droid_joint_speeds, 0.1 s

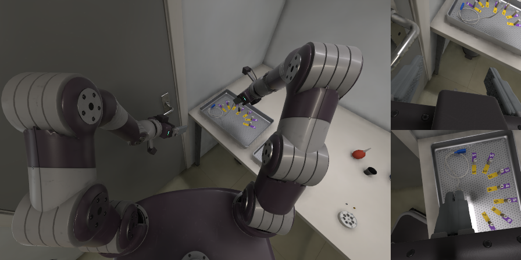R joints 20 26 7 106 51 32 81, 524 -257 203, 44 28 -85, 60 -80 4, 1. L joints -8 4 33 126 -46 -37 21, 431 38 189, 57 -52 -64, -63 -77 7, 94. Torso joints 752. Camera 12 -8 755, 55 -6 -83, -10 -99 0

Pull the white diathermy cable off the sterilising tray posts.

[0.32, -0.04, 0.39, 0.24, 0.50, -0.17, -0.92, 1.00, 0.00, 0.00, 0.00, 0.00, 0.00, 0.00, 0.00, 0.00, 0.000]
